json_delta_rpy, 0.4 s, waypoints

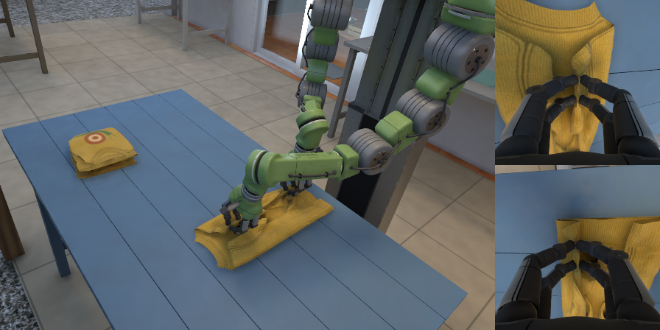R 293 -40 27, -1 -8 -100, 0 100 -8, 0, tips 18 -10 144, 18 6 142, -18 8 144, -18 -9 144. L 546 -17 31, 0 -30 -95, 1 -95 30, 1, tips 18 10 144, 18 -7 143, -18 -8 144, -18 9 144. Base. Camera 1064 535 775, -57 -58 -58, -76 64 10

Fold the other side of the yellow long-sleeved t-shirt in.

{"right": {"position": {"x": 0.1, "y": 9.1, "z": 2.8}, "rotation": {"roll": 4.5, "pitch": -0.3, "yaw": 0.0}, "grip": 0.18, "thumb": {"thumb_x": 0.0, "thumb_y": -9.0, "thumb_z": 2.9}, "index": {"index_x": 0.0, "index_y": 13.4, "index_z": 4.9}, "middle": {"middle_x": 0.0, "middle_y": 10.6, "middle_z": 3.1}, "ring": {"ring_x": 0.0, "ring_y": -10.6, "ring_z": 3.2}}, "left": {"position": {"x": -0.3, "y": 6.7, "z": 3.3}, "rotation": {"roll": 6.6, "pitch": -0.3, "yaw": -0.1}, "grip": 0.18, "thumb": {"thumb_x": 0.0, "thumb_y": 9.3, "thumb_z": 2.5}, "index": {"index_x": 0.0, "index_y": -13.0, "index_z": 4.0}, "middle": {"middle_x": 0.0, "middle_y": -10.9, "middle_z": 3.3}, "ring": {"ring_x": 0.0, "ring_y": 9.9, "ring_z": 2.4}}, "base": {"forward": 0.1, "left": 0.0, "turn_left": 0.0}}
